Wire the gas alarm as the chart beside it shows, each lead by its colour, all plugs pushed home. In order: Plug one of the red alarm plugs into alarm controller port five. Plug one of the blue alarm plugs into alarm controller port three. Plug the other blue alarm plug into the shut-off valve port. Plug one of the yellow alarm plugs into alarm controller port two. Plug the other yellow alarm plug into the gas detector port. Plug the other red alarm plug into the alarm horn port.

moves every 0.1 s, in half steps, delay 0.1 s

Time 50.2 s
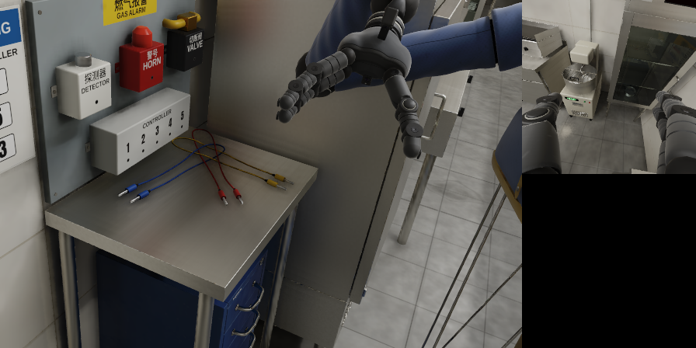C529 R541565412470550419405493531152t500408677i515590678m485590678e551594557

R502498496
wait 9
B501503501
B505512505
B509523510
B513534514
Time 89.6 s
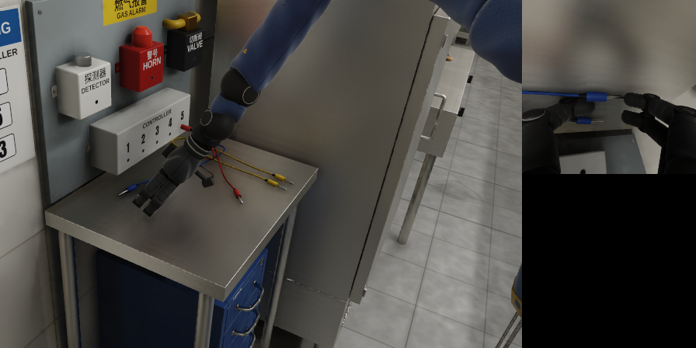C529 R457669501445583494485483403041t500467658i515531660m485531660e557502531

R512482495e506494501
R504466497t500501500
R503456499
R503460499
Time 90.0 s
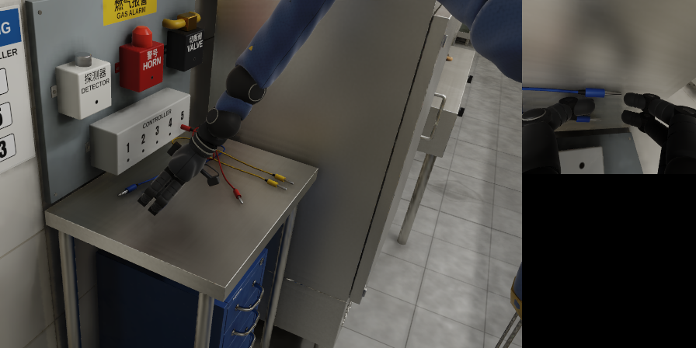C529 R459666500445583494485482403041t500467659i515531660m485531660e560499532

R500474500
hold
hold
hold
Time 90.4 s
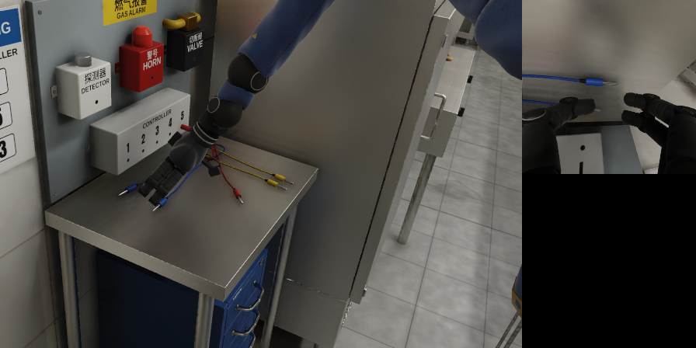C529 R459660500445583493485482403041t500468659i515531660m485531660e562496532

R504498500504494497500t500505499i500496500m500496500
R507500504509486496500i500495500m500495500
R506500505515474492500
R505500507520462488500t500503500i500495500m500495500
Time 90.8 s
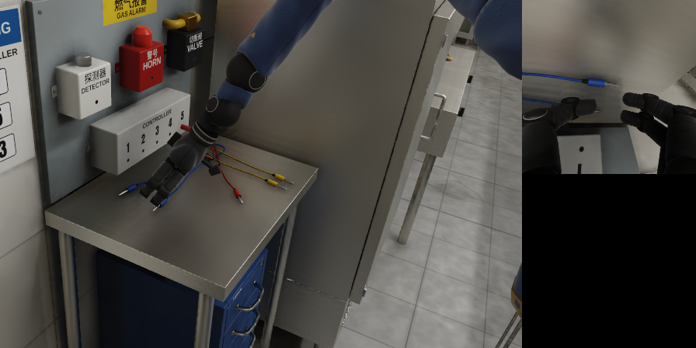C529 R460661501447585493490486402035t500471658i515528660m485528660e562495531

R507502508524452483500i500495500m500495500
R507502508524446483500t500502500
R505502507522442482500t500503500
R506500510521442481500t500500499
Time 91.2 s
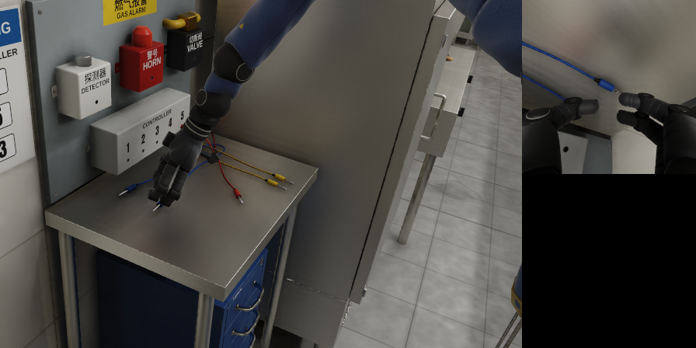C529 R461662502460591491524501403026t500474659i515523660m485523660e557491528

R506500510518442482500t500504498i500496499m500496499
R507502508515442483500t500501500i500499500m500499500e462510483
R507502508513440484500t500505499i500496499m500496499
R504502509510440485500t500500501i500501501m500502501
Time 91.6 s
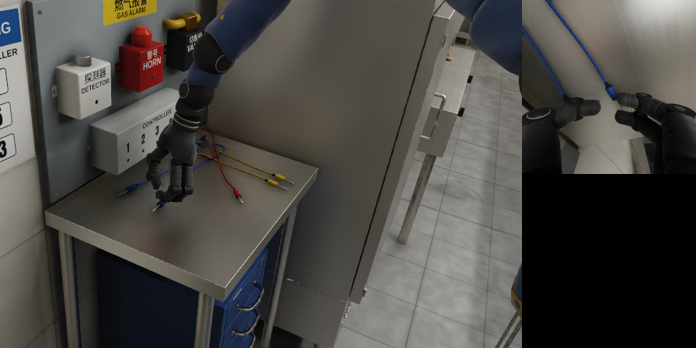C529 R463663505477597490565507424021t500477657i515520659m485520659e550490523

R504502509507446486500
R507502508505454487500
R511502510503470490500
R511502510502484496500i500501500
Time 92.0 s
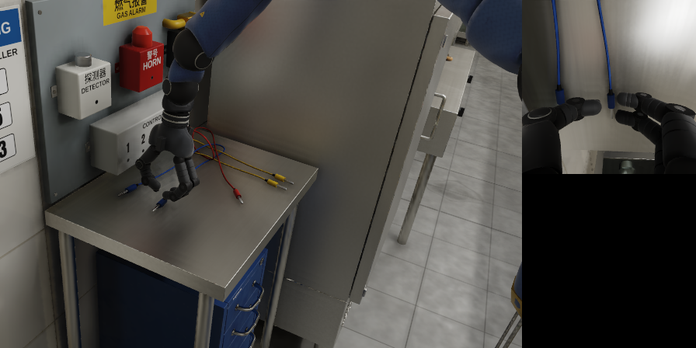C529 R464664507493599488590501457021t500477658i515521660m485521660e542491519

R506500505
hold
R502496501
hold
